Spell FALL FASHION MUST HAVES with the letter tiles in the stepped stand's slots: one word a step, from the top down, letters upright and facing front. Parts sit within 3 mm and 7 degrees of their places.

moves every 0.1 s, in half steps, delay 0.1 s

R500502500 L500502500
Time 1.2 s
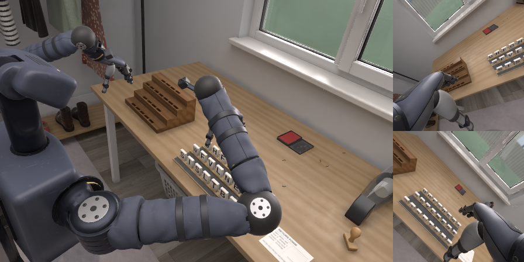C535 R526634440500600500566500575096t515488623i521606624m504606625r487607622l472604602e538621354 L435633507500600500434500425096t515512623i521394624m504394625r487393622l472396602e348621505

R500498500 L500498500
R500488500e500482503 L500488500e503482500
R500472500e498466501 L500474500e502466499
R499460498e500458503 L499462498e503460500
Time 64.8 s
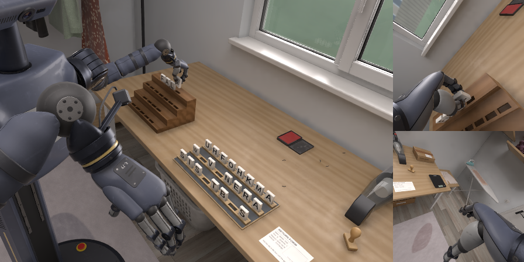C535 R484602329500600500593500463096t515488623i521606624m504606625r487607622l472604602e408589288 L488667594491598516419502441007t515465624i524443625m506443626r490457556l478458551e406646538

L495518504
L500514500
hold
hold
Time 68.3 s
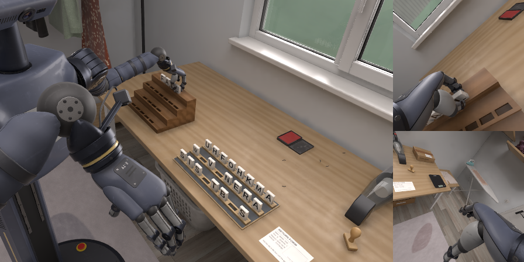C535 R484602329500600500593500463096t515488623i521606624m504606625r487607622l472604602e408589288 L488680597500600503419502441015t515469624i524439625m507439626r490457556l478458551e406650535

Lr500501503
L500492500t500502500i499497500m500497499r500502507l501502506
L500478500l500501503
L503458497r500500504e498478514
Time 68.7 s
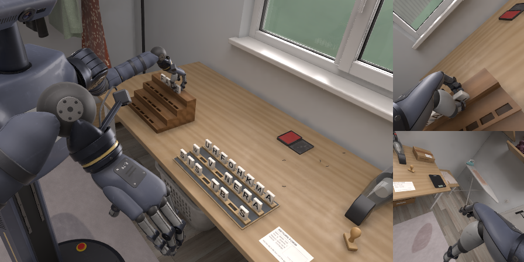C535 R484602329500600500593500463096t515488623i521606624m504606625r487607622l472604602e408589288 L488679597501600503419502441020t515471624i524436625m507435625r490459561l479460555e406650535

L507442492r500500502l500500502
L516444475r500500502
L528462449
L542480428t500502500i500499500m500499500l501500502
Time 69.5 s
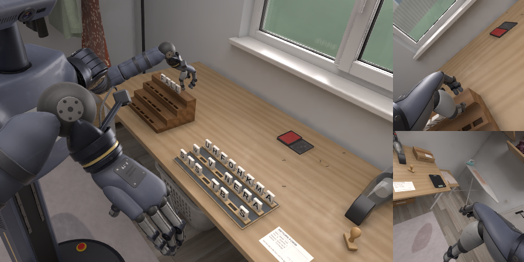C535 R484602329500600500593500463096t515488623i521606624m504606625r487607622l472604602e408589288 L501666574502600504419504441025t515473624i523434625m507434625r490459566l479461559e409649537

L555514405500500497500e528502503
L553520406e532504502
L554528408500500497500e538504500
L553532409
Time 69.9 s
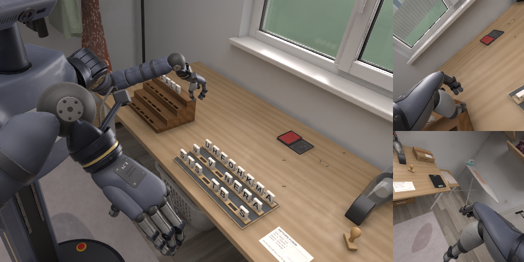C535 R484602329500600500593500463096t515488623i521606624m504606625r487607622l472604602e408589288 L513669554503600504419505441025t515473624i523434625m507434625r490459566l479461559e414650537

L551536410500500497500
L551538410
L551540410500500497500
L551542410
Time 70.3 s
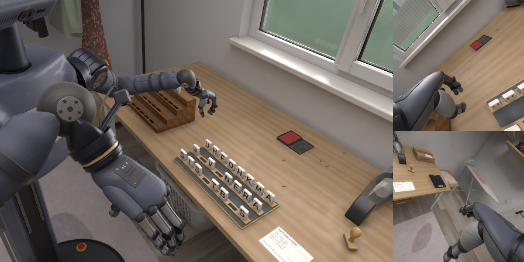C535 R484602329500600500593500463096t515488623i521606624m504606625r487607622l472604602e408589288 L524676534505600505420507441025t515473624i523434625m507434625r490459566l479461559e424652536

L550542412499498498500
L550542412
L551542413500500497500
L546542420
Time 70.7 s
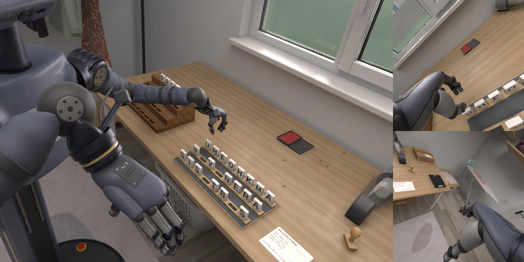C535 R484602329500600500593500463096t515488623i521606624m504606625r487607622l472604602e408589288 L535685515505600505420507440025t515473624i523434625m507434625r490459566l479461559e437655531

L537542432
L525538452e529516472
L514534473
L505526491
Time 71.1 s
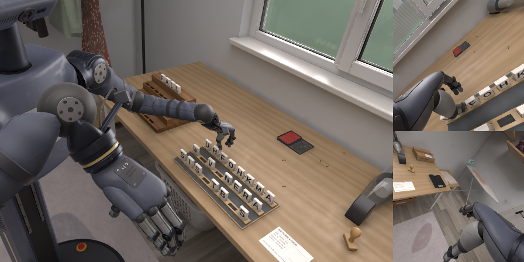C535 R484602329500600500593500463096t515488623i521606624m504606625r487607622l472604602e408589288 L542693502506600506420508440025t515474624i523434625m507434625r490459566l479461559e447660522

L500520497
L500514500
hold
hold
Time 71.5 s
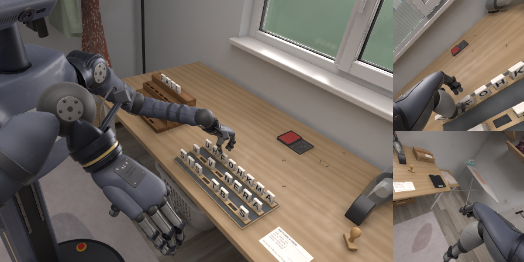C535 R484602329500600500593500463096t515488623i521606624m504606625r487607622l472604602e408589288 L542697501506600505420508440025t515474624i523434625m507434625r490459566l479461559e447661521

hold
L500516500
L500534500
L500544500500502500500
L501544502t500497500i500503500m500503500
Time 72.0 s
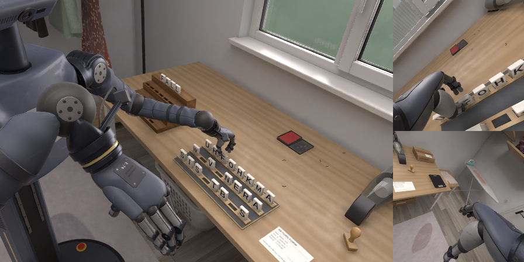C535 R484602329500600500593500463096t515488623i521606624m504606625r487607622l472604602e408589288 L542700501506600505420508440025t515474624i523434625m507434625r490459566l479461559e447662520

L500534500499500498500t500495499i500501500m499501500
L500524500t500497500i500502500m500502500
Lt500496499i500501500m500501500
Lt500502500i500499500m500499500
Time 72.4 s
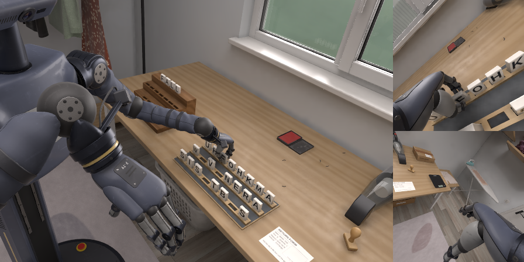C535 R484602329500600500593500463096t515488623i521606624m504606625r487607622l472604602e408589288 L543707501507600505420508441020t515470624i523435625m506435625r490459566l479461559e445664519

L500502500t500496499i500502499m500502499r500500499
Lt500499500i500503500m500503500r500501500
Lt500498501
Lt500498501i500503501m500503501
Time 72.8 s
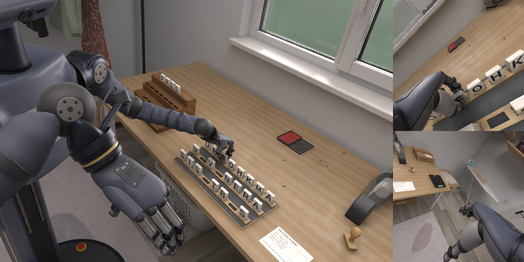C535 R484602329500600500593500463096t515488623i521606624m504606625r487607622l472604602e408589288 L543707501507600505420508441015t515468624i523438625m506438625r490460566l479461559e445664518

Li500504500m500504500
Lt500496500i500505500m500504500
Lt500495500i500505500m500505500
Lt500498500i500501500m499500500
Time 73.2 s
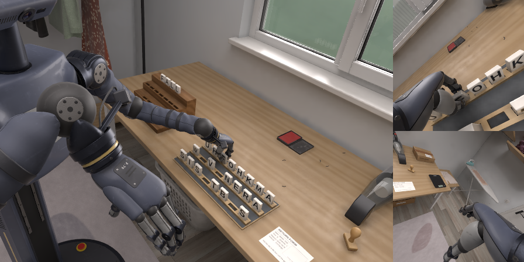C535 R484602329500600500593500463096t515488623i521606624m504606625r487607622l472604602e408589288 L543707501507600505420508441010t515466625i524442626m507441625r490460566l479461559e445664518

Lt501493498i499502499m500502499r500499499l500500499
Lt501487495i499505497m500504497r500500497l500500497
Lt501485495i499507497m500507497
L500500500t501487495r500500497l501500497
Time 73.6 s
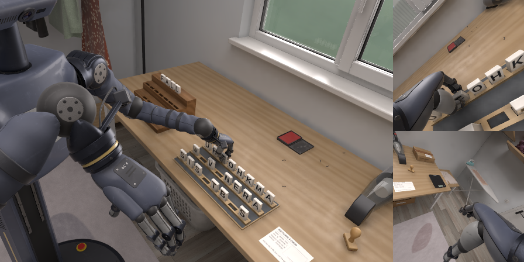C535 R484602329500600500593500463096t515488623i521606624m504606625r487607622l472604602e408589288 L543707501507600505420508441008t515464624i524442625m507441625r490460564l479461558e445664518

L500496500t501486495i499508498m499508497r500500497l501499498
L500490500r500500497l501499498
L500486500r500500497l500500498
L500482500
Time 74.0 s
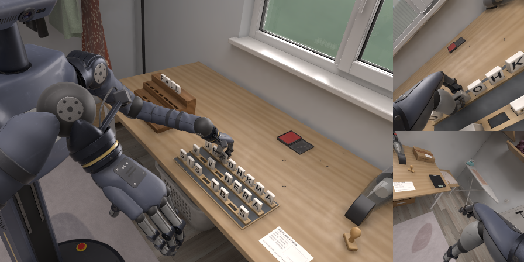C535 R484602329500600500593500463096t515488623i521606624m504606625r487607622l472604602e408589288 L543706501507600505420508441007t515464624i524442626m506442625r490460561l479460555e445664519

L500478500r500499497l500500498
L500466500
L500448500
L492436509r499499499l500499499e510472525
